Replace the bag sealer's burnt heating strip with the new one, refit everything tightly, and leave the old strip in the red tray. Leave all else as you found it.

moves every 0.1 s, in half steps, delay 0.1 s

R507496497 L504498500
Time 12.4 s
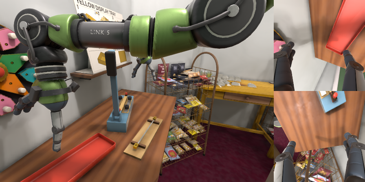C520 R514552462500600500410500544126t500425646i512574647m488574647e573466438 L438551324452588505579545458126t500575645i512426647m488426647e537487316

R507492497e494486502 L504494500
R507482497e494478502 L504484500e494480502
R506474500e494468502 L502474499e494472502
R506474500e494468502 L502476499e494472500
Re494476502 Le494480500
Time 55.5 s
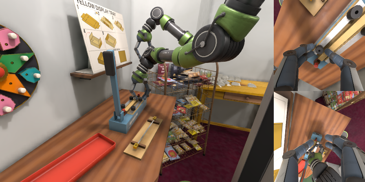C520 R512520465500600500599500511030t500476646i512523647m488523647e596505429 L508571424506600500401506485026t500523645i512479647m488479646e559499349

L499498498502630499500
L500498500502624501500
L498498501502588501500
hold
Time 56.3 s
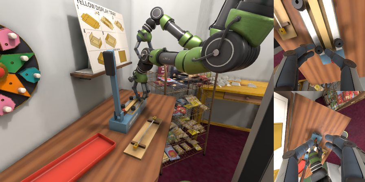C520 R512520465500600500599500511030t500476646i512523647m488523647e596505429 L508571424503600496432505573026t500523645i512479647m488479646e562503340

Lt500496500i500505500m500504500
hold
Li500505500m500504500
Lt500496500i500505500m500505500
Lt500496500
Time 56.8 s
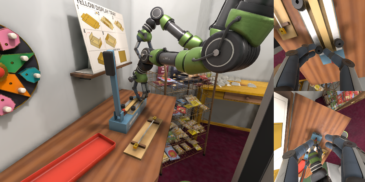C520 R512520465500600500599500511030t500476646i512523647m488523647e596505429 L508571424504600496432506573018t500519645i512484647m488483646e562503340

Lt500501500i500501500m500501500
Lt500497499i500503499m500502499
L501500498t500493497i500506497m500505497
Lt500490496i500508497m500508497
hold
L501498498500488500500t500491497
L501498496500464500500
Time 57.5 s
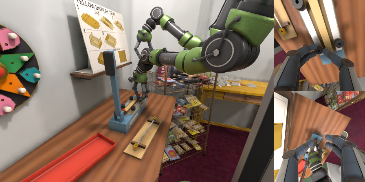C520 R512520465500600500599500511030t500476646i512523647m488523647e596505429 L508571424504600496432506573014t500517644i512486646m488485646e562503340

L501498496500432500500
L501498496500400500500
L501498496501380502500
L501498496501368502500
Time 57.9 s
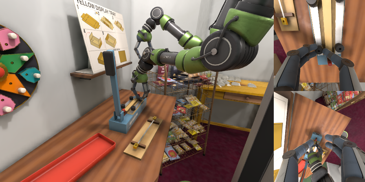C520 R512520465500600500599500511030t500476646i512523647m488523647e596505429 L508571424505600497412506547014t500517645i512486646m488485646e561502342

L501498496499364502500
L501498496499364502500
L501498498499364502500
L503498497501364502500
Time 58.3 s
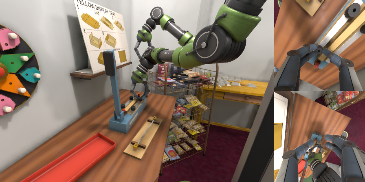C520 R512520465500600500599500511030t500476646i512523647m488523647e596505429 L508571423506600501405506471014t500517645i512486646m488485646e559498351

L503498497500364500500
L503498497500364500500
L501498498500364500500
L501498498500364500500
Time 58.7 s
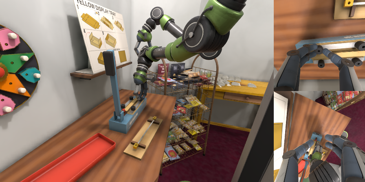C520 R512520465500600500599500511030t500476646i512523647m488523647e596505429 L508571423502600505455506411014t500517645i512486646m488485646e553491362

L501498498499364498500
L502498499499364498500
L502498499499364498500
L502498499502362499500
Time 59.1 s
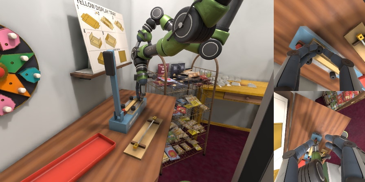C520 R513520465500600500599500511030t500476646i512523647m488523647e596505429 L508571423497600505532505405014t500517645i512486646m488485646e545485367

L502498499502362499500
L500498500502362499500
L500498500502364499500
L500498500504364499500
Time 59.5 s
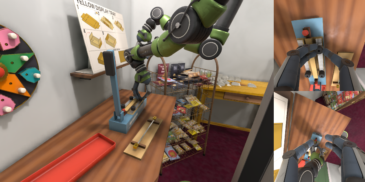C520 R512520465500600500599500511030t500476646i512523647m488523647e596505429 L509571424494600501590506458014t500517645i512486646m488486646e543487363

L500500500504362501500
L500500500504362501500
L498498499504362501500
L498498499504362501500
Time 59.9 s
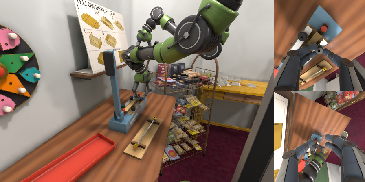C520 R512520465500600500599500511030t500476646i512523647m488523647e596505429 L508571424494600496593506535014t500517645i512486646m488486646e547494353

L498500499502362501500
L499500498502362501500
L499498498503364503500
L499498496503366503500
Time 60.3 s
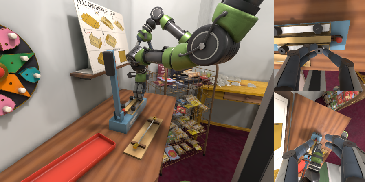C520 R512520465500600500599500511030t500476646i512523647m488523647e596505429 L508571424499600493539507592014t500517645i512487646m488486646e554500344

L499498498505388503500
L499496498505428503500
L499490498
L499480498
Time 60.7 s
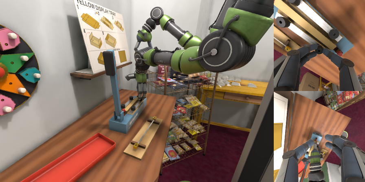C520 R512520465500600500599500511030t500476646i512523647m488523647e596505429 L508571424503600494474507596014t500517645i512487646m488486646e560503339

L499478498
L499482498
hold
hold
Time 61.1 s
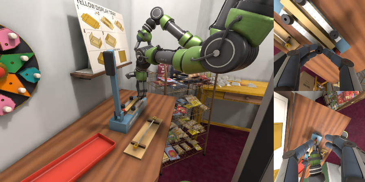C520 R512520465500600500599500511030t500476646i512523647m488523647e596505429 L508568424502600495469506595014t500517645i512486646m488486646e560503338

hold
L505484496501504502500
L512474490501510502500
L526474476502526499500
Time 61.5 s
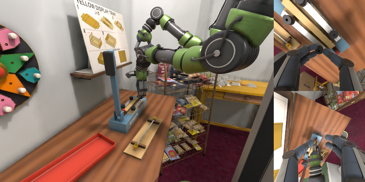C520 R512520465500600500599500511030t500476646i512523647m488523647e596505429 L508567424501600495471505595014t500517645i512486646m488486646e561503338

L537488462504540499500
L542512450504552499500
L537532443502556499500
L525556443498550501500
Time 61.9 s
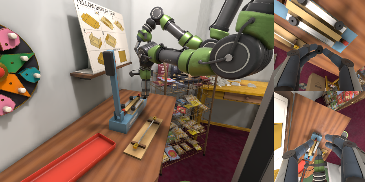C520 R512520465500600500599500511030t500476646i512523647m488523647e596505429 L514566418500600496494504600014t500517645i512486646m488486646e564505332

L508570450498542501500
L492576461498530501500
L486572473498522501500
L487562485
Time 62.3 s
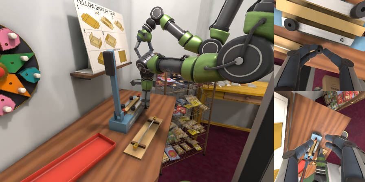C520 R512520465500600500599500511030t500476646i512523647m488523647e596505429 L515578410499600495517505598014t500517645i512486646m488486646e566506328

L493548492
L498530494
hold
hold
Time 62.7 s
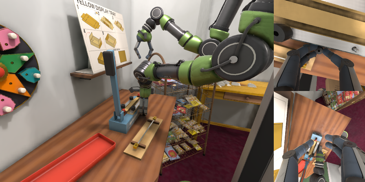C520 R512520465500600500599500511030t500476646i512523647m488523647e596505429 L513586408499600494521506598014t500517645i512486646m488486646e564505330

hold
hold
L502502499
L502506499
L502508499
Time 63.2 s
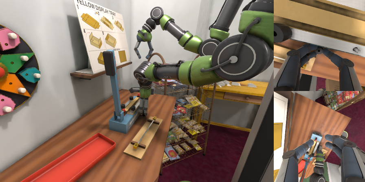C520 R512520465500600500599500511030t500476646i512523647m488523647e596505429 L513586408499600495521506598014t500517645i512486646m488486646e564505330

L501510498
L501508498
L501506498
L501498498
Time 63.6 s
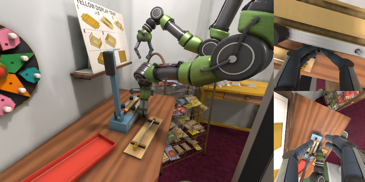C520 R512520465500600500599500511030t500476646i512523647m488523647e596505429 L513587408499600495521505598014t500517645i512486646m488486646e563505330

hold
hold
hold
hold
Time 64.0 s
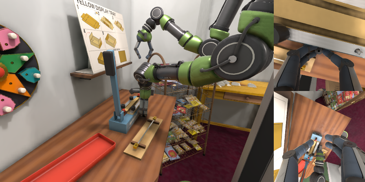C520 R512520465500600500599500511030t500476646i512523647m488523647e596505429 L513587408499600495521506598014t500517645i512486646m488486646e563505330

hold
Lt500495498i500503499m500503499
Lt500499500i500501500m500501500
Lt500502500i500499500m500499500
Lt500503500i500497500m500497500
Lt500504500i500496500m500496500
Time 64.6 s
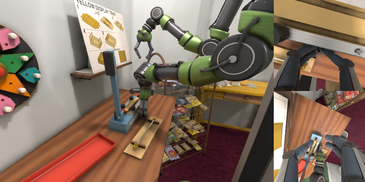C520 R512520465500600500599500511030t500476646i512523647m488523647e596505429 L513587408499600495521506598016t500519645i512485646m488484646e563505330

Lt500505500i500492500m500494500
Lm500494500
hold
hold
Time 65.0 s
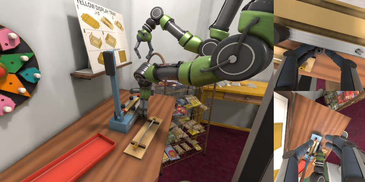C520 R512520465500600500599500511030t500476646i512523647m488523647e596505429 L513587408499600495521506598028t500523645i512478646m488479646e563505330

hold
R496506487500498500500 L501494498
R488522466500496500500 L501488498
R477542436501492498500 L501480498
R464560406501488498500 L501474498
